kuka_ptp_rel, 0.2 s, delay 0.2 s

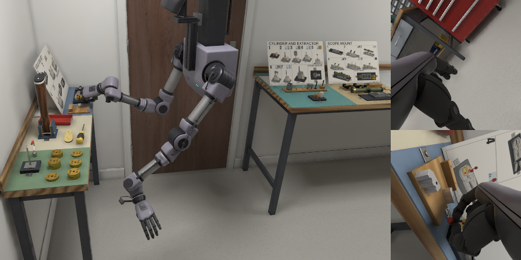R joints 19 1 98 -36 -70 -7, 570 -403 807, 7 -64 -76, 98 -9 17, 0, tips 15 40 109, 21 53 109, 5 43 67, -12 41 60, -27 39 55. L joints 32 3 25 127 76 -77, 448 371 451, -22 27 -94, -7 -96 -26, 96, tips 15 12 123, 26 -105 124, 5 -106 125, -16 -106 122, -40 -102 103. Torso joints 295. Base. Camera 801 1539 1655, -39 -79 -47, -91 41 6

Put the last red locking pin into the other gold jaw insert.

R: PTP_REL {A1 -3.11, A2 7.49, A3 4.48, A4 18.13, A5 2.81, A6 -9.04}
R: SET_middle({middle_x 0.0, middle_y 1.0, middle_z -1.1})
R: SET_ring({ring_x 0.0, ring_y 0.0, ring_z -1.1})
R: SET_little({little_x 0.0, little_y 0.0, little_z -1.1})
L: PTP_REL {A1 -0.06, A2 -0.01, A3 0.09, A4 0.01, A5 0.03, A6 -0.03}
